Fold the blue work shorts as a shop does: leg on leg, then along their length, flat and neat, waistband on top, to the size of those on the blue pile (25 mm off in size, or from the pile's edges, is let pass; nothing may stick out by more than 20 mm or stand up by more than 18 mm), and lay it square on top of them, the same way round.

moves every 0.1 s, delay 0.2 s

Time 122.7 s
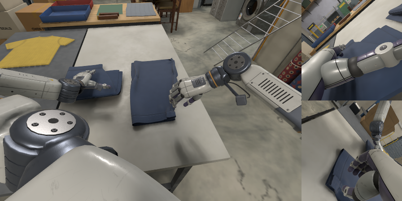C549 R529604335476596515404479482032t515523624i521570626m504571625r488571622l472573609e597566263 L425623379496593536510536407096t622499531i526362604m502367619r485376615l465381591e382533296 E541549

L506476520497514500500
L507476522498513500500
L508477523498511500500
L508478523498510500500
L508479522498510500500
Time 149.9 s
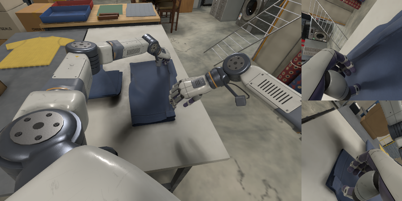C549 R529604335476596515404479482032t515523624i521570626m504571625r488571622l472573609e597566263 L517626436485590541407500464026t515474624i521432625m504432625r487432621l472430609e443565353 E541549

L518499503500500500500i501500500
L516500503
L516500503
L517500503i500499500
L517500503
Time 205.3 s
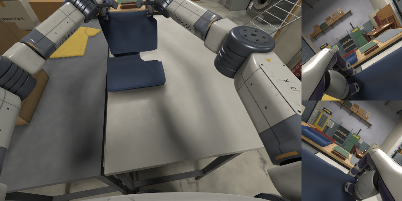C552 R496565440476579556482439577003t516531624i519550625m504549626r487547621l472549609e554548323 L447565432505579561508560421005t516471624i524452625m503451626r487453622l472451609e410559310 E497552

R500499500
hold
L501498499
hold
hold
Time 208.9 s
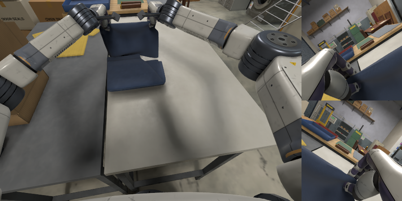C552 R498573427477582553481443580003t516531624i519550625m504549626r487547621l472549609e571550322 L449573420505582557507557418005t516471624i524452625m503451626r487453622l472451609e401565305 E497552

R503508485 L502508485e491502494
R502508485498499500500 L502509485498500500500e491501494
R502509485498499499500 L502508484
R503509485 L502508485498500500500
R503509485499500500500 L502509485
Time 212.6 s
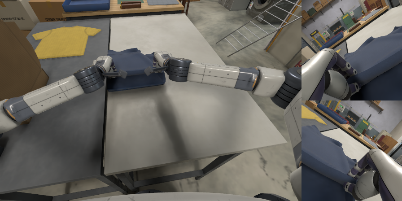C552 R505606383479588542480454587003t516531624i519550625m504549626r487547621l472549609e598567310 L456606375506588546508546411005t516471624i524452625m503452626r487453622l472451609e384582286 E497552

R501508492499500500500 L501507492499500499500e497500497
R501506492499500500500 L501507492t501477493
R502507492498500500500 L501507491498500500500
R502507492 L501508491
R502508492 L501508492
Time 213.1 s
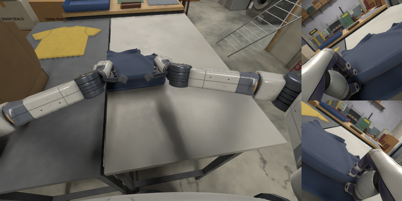C552 R506610379480589540479456587003t516531624i519550625m504549626r487547621l472549609e599569309 L456610372506589545508545411005t516471624i524452625m503451626r487453622l472451609e383582284 E497552

R501508493499500499500 L501507493499500500500
R501508495498500499500 L501507494498501500500
hold
L500506498498500500500
R500504499
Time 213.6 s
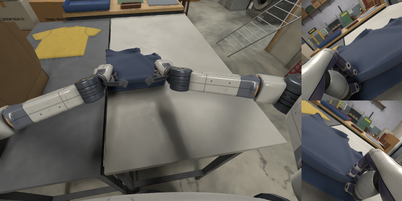C552 R506612376480590539479457588004t516531624i519550625m503550626r487547621l472549609e600570309 L457612368507590544508543410006t516472625i524451625m503451626r487453622l472451609e383584283 E497552

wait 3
R500503501 L500506500
L499505501
R500502502 L499505502
R500502502 L499504502
R500502502 L500503502
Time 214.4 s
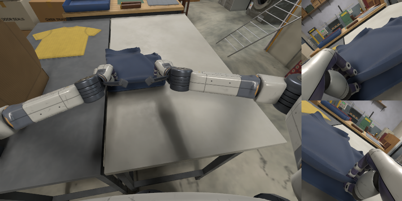C552 R506612376480590539479457588004t516531624i519550625m503549626r487547621l472549609e600571309 L457612368507590544508543410005t516472625i524452625m503451626r487453622l472451609e383584283 E497552

R500502502 L500502502
R500501502 L500501501
R500500501 L500501501
R500500501 L500500501
R500500501 L500499500
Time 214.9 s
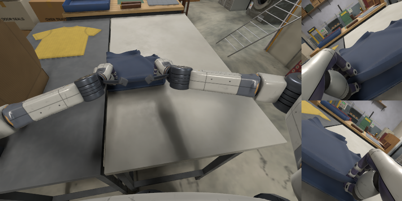C552 R506611377480590539479457588004t516531624i519550625m503549626r487547621l472549609e600570309 L457611369507590543508543410005t516472625i524452625m503451626r487453622l472451609e383583284 E497552

R500499501 L500498500
R500498500 L500497500
hold
R500499500 L500498500
hold
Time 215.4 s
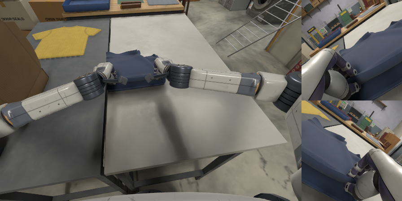C552 R506610377481590538479458588003t516531624i519550625m503549626r487547621l472549609e600569309 L457610369507590543508542410005t516471625i524452625m503451626r487453622l472451609e383583284 E497552

R500499500
L500500500
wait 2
R501500499 L500500499
R501500498 L500500498
R501500497e501497500 L500500497
R501500496 L500500496
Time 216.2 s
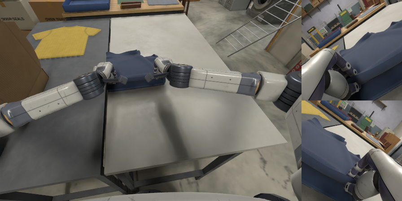C552 R506610377481590538479458588003t516531624i519550625m504549626r487547621l472549609e600569309 L457610369507590543508542410005t516471625i524452625m503451626r487453622l472451609e383583284 E497552

R501500496 L501500496
R501500496 L501500496
R500500497 L501500496
R500500497 L500500497
hold
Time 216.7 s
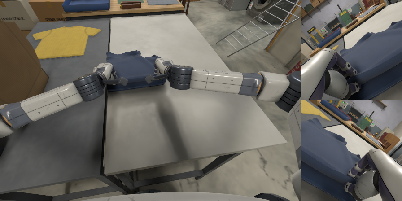C552 R506610375481590538479458588003t516531624i519550625m504549626r487547621l472549609e600569309 L457610367507590543508542410005t516471625i524452625m503451626r487453622l472451609e383583283 E497552

hold
hold
Rt501517495i501490496m501495497r500503501l500502500 Lt501480494i496509496m501505497r500497500l499498500
Rt500505498i502504500m500509500r499511501l498510501 Lt500493498i498496500m501491500r499486502l498490501
Rt499490500i501518501m500521500r499521501l498522501 Lt499507499i500479501m500479500r499477502l498478501
Rt499485501i500525500m500522500r500523500l500524500 Lt500513500i500472501m501478500r499474499l500476500
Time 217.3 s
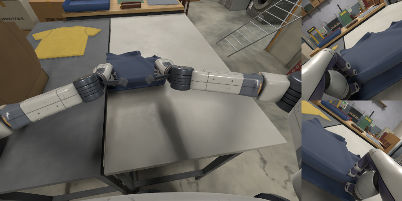C552 R506610374481590538479458588004t516531624i521550626m504550626r487549622l472550609e601569308 L457610367507590543508542410005t516471625i522451625m503451626r487451622l472450609e382583283 E497552

Rt499483501i499523499m501516499r501515500 Lt500514500i498474497m501484499r501481499
Rt499492500i500513499m500511499r501509499l501509499 Li498486498m501489499r501491498l501491499
Rt500498500i500504500r501507499l501506499 Lt500502500i499496499l501494499
Rm500503500 Li500501501
Rr500503500
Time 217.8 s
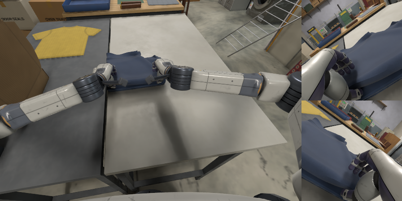C552 R506610374481590538479458588046t515516624i521578625m504576625r487574622l471577610e601569308 L457610367507590542508542410047t515485624i520421625m504425625r487422622l471423610e382583283 E497552

hold
R500499499 L500500499
R501499497 L500499497
R501499496 L501499496
R501499496 L501499496
R500499496 L501499496
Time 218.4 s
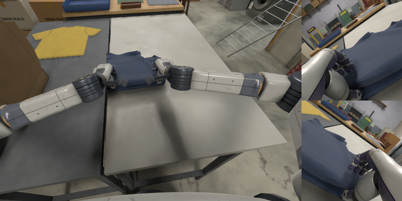C552 R507610374481590538479458588046t515516625i521577626m504577625r488578622l472580609e601569308 L457610366507590543508542410047t515484624i520423626m504422625r487422622l472420609e382583283 E497552

R501499496 L500499496
R501498496 L501498496
R501498496 L501498496
R500499496 L501499496
R500499496 L500499496
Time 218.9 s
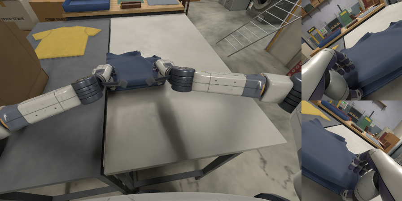C552 R507609372481590538479458588046t515516625i521577626m504577625r488578622l472580609e602569308 L457609364507590543508542410047t515484624i520423626m504422625r487422622l472420609e382583282 E497552

R501499496 L501499496e498496500
R501499496 L501499496
R501499496 L501499496
R500499496 L500499496
R500499497 L500499497
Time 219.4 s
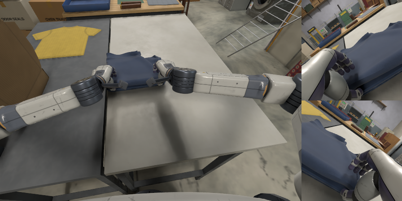C552 R507609370481590538479458588046t515516625i521577626m504577625r488578622l472580609e603569307 L458609362507590543508542410047t515484624i520423626m504422625r487422622l472420609e381582282 E497552

hold
hold
hold
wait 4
R500492500 L499493501
R500485502499500500500 L499485503
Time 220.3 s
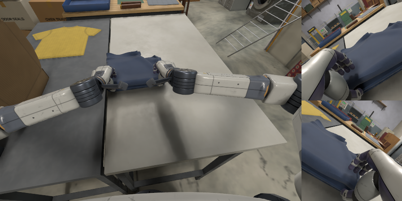C552 R507608368481590538479458588046t515516625i521577626m504577625r488578622l472580609e603569307 L458608360507590543508542410047t515484624i520423626m504422625r487422622l472420609e381582282 E497552

R501481508498501499500e497484505 L496481510498500501500
R501483514498501498500e494482507 L494483518497500503500
R501490520498500497500 L492490528497500503500
R501497524498500496500 L491497533497500503500
R501500526499500497500 L490500535498500503500
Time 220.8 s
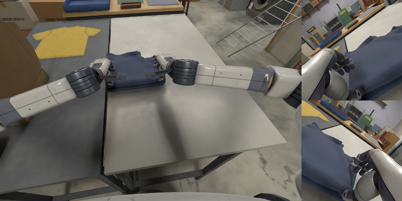C552 R508601372482591537479460589046t515516625i521577626m504577625r488578622l472580609e602563309 L456602365505591541508540409047t515484624i520423626m504422625r487422622l472420609e381578285 E497552

R501500525499500497500 L489500535499500502500e508493511
R501501524 L490501534499500502500
R501501524500501498500 L489500534499500502500
R502502525500501498500 L490501534499500502500
R502501524499500498500e488494507 L490501533499499501500
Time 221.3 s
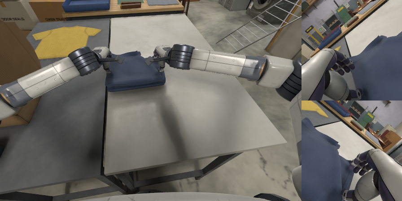C552 R508601383487593534477464590046t515516625i521577626m504577625r488578622l472580609e597560312 L451601381501593537506537407047t515484624i520423626m504422625r487422622l472420609e386575291 E497552

R501500520 L492501527499499501500
R501499514500500499500 L495500519
L497500510500500501500
R500500502
hold
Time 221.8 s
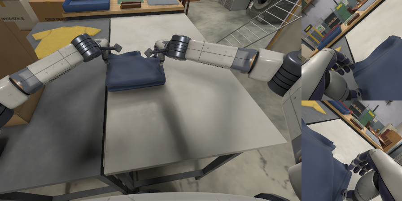C552 R509601395490594533476466591046t515516625i521577626m504577625r488578622l472580609e592558315 L446601398498594534505534406047t515484624i520423626m504422625r487422622l472420609e392573297 E497552

hold
Lt508507500i500493500m500493500r500492500l502501501
Lt507510501i500491500m500491501r501491501l502494499
Lt506513501i500491500m500491501r501491500l502492498
Lt505516499i501491500m500491501r500491500l499492499
Lt505517497i501491499m500491500r499491500l498493498
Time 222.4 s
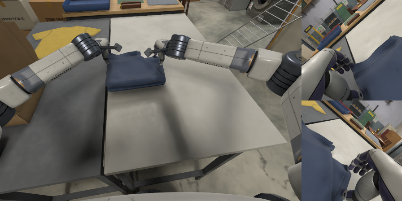C552 R509601396491594533476466591046t515516625i521577626m504577625r488578622l472580609e592558315 L446601399498594534505534406054t520488625i521419626m504419625r487418622l473420610e392573297 E497552

Lt506516497i501491499m500491500r499491499l498493498
Lt505513497i501491499m500491500r499491499l498493498
Lt504512496i501491498m500491499r499491499l498493498
Lt507514493i501491498m500491499r499491498l498493497
Lt508512493i501491497m500491498r499491498l498493497
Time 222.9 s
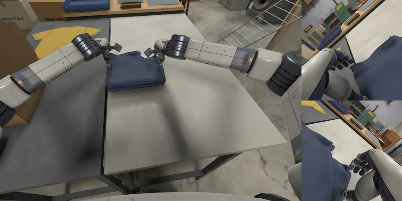C552 R509601396491594533476466591046t515516625i521577626m504577625r488578622l472580609e592558315 L446601399498594534505534406096t529514622i522403625m504403627r487402621l472405606e392573297 E497552

Lt508509494i501491497m500491498r500491497l498493497
Lt508507494i501492497m500491498r500491497l498493496
Rt508492500i500507500m500506500r500507500l502499501 Lt508505495i500492496m500491497r500492497
Rt507489501i499508500m500509501r501509500l502506499 Lt508504495i500492496m500491497r499492496
Rt506486500i500509500m500509501r500509500l502508498 Lt509502496i500492496m500491497r499492496
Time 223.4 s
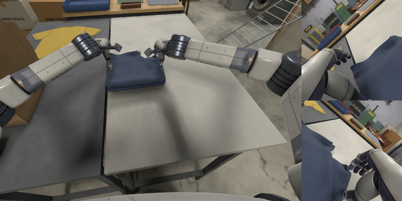C552 R509601396491594533476466591046t515516625i521577626m504577625r488578622l472580609e592558315 L446601399498594534505534406096t539528615i523390621m504389624r486389618l469395602e392573297 E497552

Rt505483499i501509500m500509501r499509500l500508499 Lt509501497i501492496m500491497r499492496
Rt505483497i501509499m500509500r499509500l498507498 Lt507500497i501492495m500492496
Rt506485497i501509499m500509500r499509499l498507498 Lt508502495i501492495m500493497r500496498
Rt505486496i501509499m500509500r499509499l498507498 Lt506504494i501493495r500497499
Rt505488496i501509498m500509499r499509499l498507497 Li500495496m500497499
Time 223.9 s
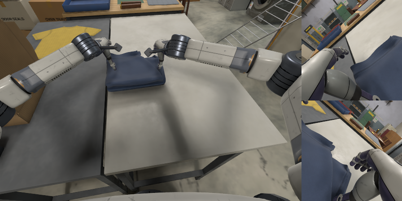C552 R509601396491594533476466591077t524497625i521590626m504589627r487591622l474589608e592558315 L446601399498594534505534406096t554527611i524377615m504375620r485376613l469394601e392573297 E497552

Rt506488494i501509498m500509499r500509498l498507497 Lt503500498m500497499r500498499
Rt508490494i500509498m500509499r500509498l498507497 Lt502500499i500498499r500497499
Rt507491494i500509497m500509498r500509497l498507497 Lt502500499m500497499
Rt505493495i500508497m500509498r499509497l498507496 Lt502500499m500497499r500497499
Rt507495495i501508496m500509497r499508497l499506496 Lt502500499i500500499r500497498
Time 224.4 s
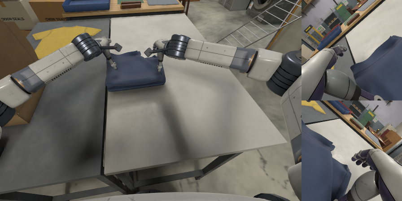C552 R509601396491594533476466591096t535475617i523606623m504605626r486607619l470601603e592558315 L446601399498594534505534406096t562531604i524367608m504367617r485371611l469394601e392573297 E497552

Rt509497495i501508496m500509497r499508496l499505496 Lt502500499i500499499m500497499
Rt508498497i501508496m500509497r499508496l499506496 Lt502500500i500500499
Ri501508496m500509497r500507497l498506495 Lt502500500m500497499
Rt503499498i501508495m500509496l498505496 Lt504501498i500501501m500498499
Rt506496495i500507496m500507497r500504498 Lt507504493i500501502l499497498
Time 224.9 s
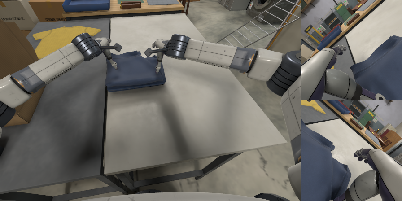C552 R509601396491594533476466591096t547469610i524619617m504620622r485620614l468611597e592558315 L446601399498594534505534406096t565530604i525367607m504363615r485367608l469394601e392573297 E497552

Rt507496495i500506496m500506498r500504498 Lt507505492
Rt503498498i500506496m500504499 Lt508505491i501500500
Rt505499497m500504498r500502499l499502498 Lt508502492i500499499l499498498
Rt507497495i500503498m500504499r499502499 Lt507501494l499498498
Rt508498495i500503498m500503499 Lt507500494
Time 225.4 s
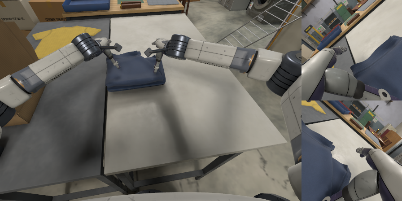C552 R509601396491594533476466591096t556471609i524631610m504632617r485628611l466615595e592558315 L446601399498594534505534406096t575527600i525368609m504361614r485367608l468391599e392573297 E497552

Rt507499496i501503498m500503499r500502499l500502498 Lt506500494l500497498
Rt508498494m500504498r500502499 Lt507501492
Rt508497493i500501499 Lt506500493
Rt508498493i500499501r500502499 Lt505499495l499498498
Rt508499493 Lt505499495l499498498
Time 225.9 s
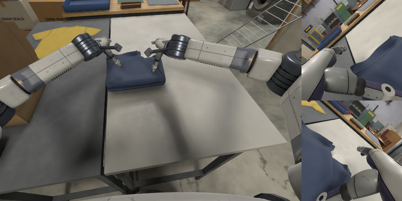C552 R509601396491594533476466591096t567473605i525634607m504637615r484630610l466615594e592558315 L446601399498594534505534406096t587525590i525367608m504361614r485367608l468390598e392573297 E497552

Rt508500494r500502499l499502498
Ri500501500 Lt504499496
Rt505501496l499502498 Lt506498494l499498498
Rt507500493 Lt506498493
Ri500502498 Lt506498492
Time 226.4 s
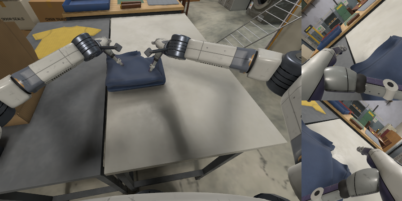C552 R509601396491594533476466591096t580474596i525633608m504639614r484633608l466616594e592558315 L446601399498594534505534406096t595523583i525367608m504361614r485367608l468390598e392573297 E497552

Rl499502498 Lt506499491
Rt504501497 Lt505498493
Rt504501497 Lt504499494
Rt505501496l500502498 Lt504498493
Rt506501493 Lt505498492
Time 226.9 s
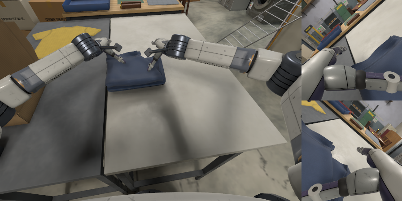C552 R509601396491594533476466591096t588474589i525633608m504639614r484634608l465616593e592558315 L446601399498594534505534406096t605517572i525367608m504361614r485367608l468391599e392573297 E497552

Rt506500492 Lt504498492
Rt505498492l499502498 Lt503500493
Rt504500495 Lt503501491
Rt504501494l499502498 Lt502499493
Rt505500492 Lt503498491
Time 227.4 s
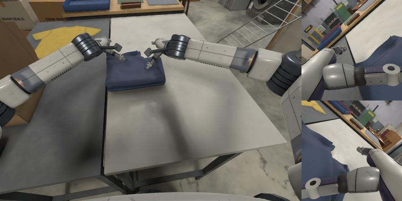C552 R509601396491594533476466591096t597479581i525633608m504639614r484634608l465618592e592558315 L446601399498594534505534406096t612512563i525367608m504361614r485367608l468390599e392573297 E497552

Lt503498492
Rt503500496 Lt502499497
Rt504501493 Lt502498496l499497498
Rt504500491 Lt502498492l499497498
Rt504498491 Ll499497498
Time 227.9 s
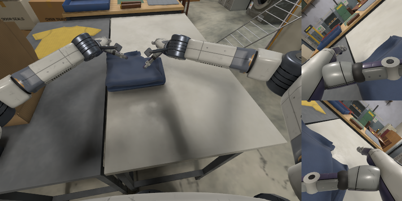C552 R509601396491594533476466591096t604484575i525633608m504639614r484634608l465619590e592558315 L446601399498594534505534406096t617508552i525367608m504361614r485367608l467389597e392573297 E497552

Rt503501494 Lt502499492l499497498
Rt502500495 Lt501499496l499497498
Rt503498491 Lt501499495l499497498
Lt501498492l499497498
Rt503501493i500502498 Ll499498498
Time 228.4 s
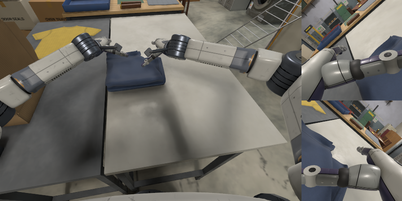C552 R509601396491594533476466591096t610487565i525633608m504639614r484634608l465619590e592558315 L446601399498594534505534406096t620503543i525367608m504361614r485367608l466384594e392573297 E497552

Rt503500490 Ll499498498
Rt503500490 Lt501499498l500499500
Rt503502491 Lt501499498
Rt503503492 Lt500500497
Rt503503491 Lt500501495
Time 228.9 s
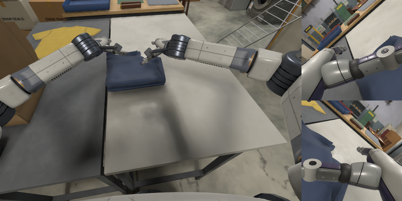C552 R509601396491594533476466591096t616491553i525633608m504639614r484634608l465619590e592558315 L446601399498594534505534406096t621500536i525367608m504361614r485367608l465381591e392573297 E497552

Rt502503491 L500501500
R501503499t502501491 L500503500
R501507498t501500493 L500506499
R501511497t500499495 L500509498t500501500
R501514496t500499491 L500512498e499503498
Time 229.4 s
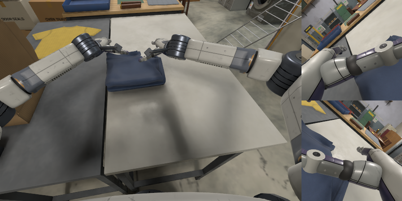C552 R509602396491594533476466591096t621499542i525633608m504639614r484634608l464619590e592559315 L446602399498594534505534406096t622498531i525367608m504361614r485367608l465382591e393574297 E497552

R501515496 L500514498e498503497
R501516496t500500497 L500513498
R501516496500500499500t501500498 L500514498
R501515497t501501498 L500514498
R501515498t500499498 L500515499
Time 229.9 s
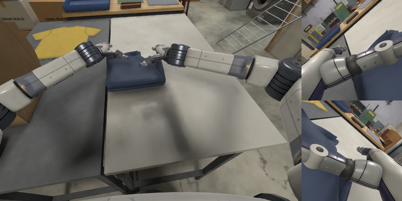C552 R510608394491594533476466591096t622501533i525633608m504639614r484634608l464619590e593563314 L446607398498594534505534406096t623496533i525367608m504361614r485367608l465382591e392576296 E497552

R501515499 L500515500
R500515500e498505500 L500516500
R499515501 L499516500
R499513503 L499515501
R500513505 L500515502
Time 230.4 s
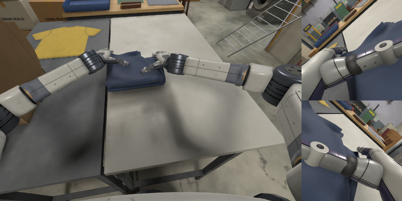C552 R510617393491594533476466591096t622501532i525633608m504639614r484634608l464619590e592567314 L446616397498594534505534406096t623496533i525367608m504361614r485367608l465382591e393580295 E497552

R499510506 L500512503
R499506506 L500508504
hold
R500501501
hold
